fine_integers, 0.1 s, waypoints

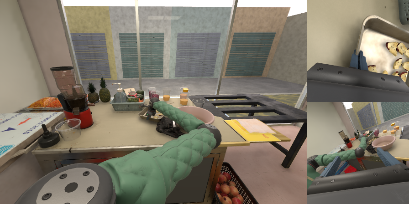R 702 -75 1217, -9 99 -7, 97 7 -21, 110. L 677 883 826, -3 46 -89, 85 47 22, 3. Camera 121 74 1392, 56 73 -38, 79 -61 -1
70184,-7490,121718,-13014,-11427,-9577,11000,67653,88260,82625,-13757,-24676,-5821,275

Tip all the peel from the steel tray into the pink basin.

70183,-7526,121718,-13007,-11432,-9590,11000,67797,88177,85538,-13783,-24685,-5917,0
